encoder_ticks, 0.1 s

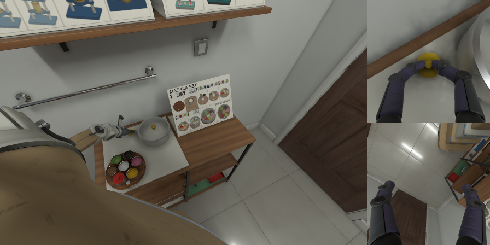R joints -13 139 18 121 -60 39 55, 302 -398 467, 0 0 -100, 0 100 0, 126, tips 0 -74 146, 0 74 147. L joints -3 38 3 52 -16 -13 137, 356 638 31, 56 28 -78, 45 -89 0, 11, tips 0 14 146, 0 -13 146. Torso joints 671. Base. Head 33 49. Camera 79 43 757, 55 36 -76, 55 -84 0
1903,3627,2250,3419,1362,2487,2672,126,0,-74,146,0,74,147,2015,2486,2082,2639,1864,1895,3606,11,0,14,146,0,-13,146,671,0,0,2048,2426,2607

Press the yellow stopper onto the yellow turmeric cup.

1903,3627,2250,3419,1362,2487,2672,126,0,-74,146,0,74,147,2016,2486,2081,2637,1865,1895,3605,0,0,1,140,0,5,138,671,0,0,2048,2426,2606
